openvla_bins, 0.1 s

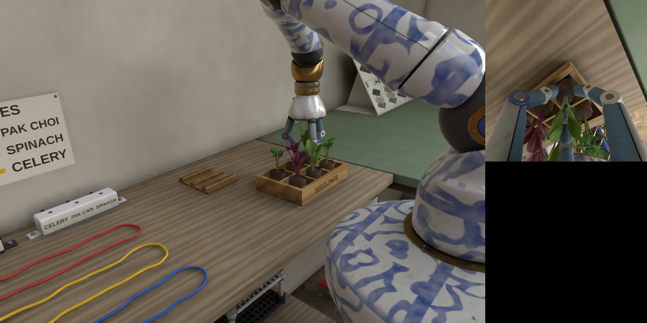R 163 -23 925, 5 95 32, 92 8 -38, 29, tips 0 -22 146, 19 10 146, -20 11 146. Base. Camera 1186, -5 -93 -37

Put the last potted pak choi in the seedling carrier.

128 128 128 128 128 128 52 128 126 128 130 129 128 126 129 128 128 128 128
